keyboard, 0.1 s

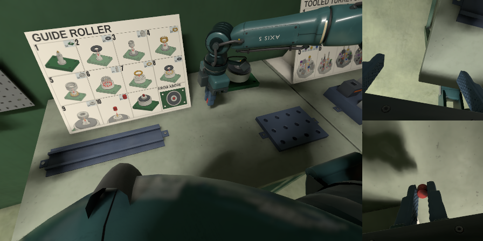R 97 409 416, 0 100 0, 29 0 -96, 15. L -416 321 79, 0 100 0, 96 0 29, 110. Base. Head -17 52. Camera 466, 0 78 62, 100 0 0

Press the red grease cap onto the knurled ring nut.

R> d13 r12 w17 x6
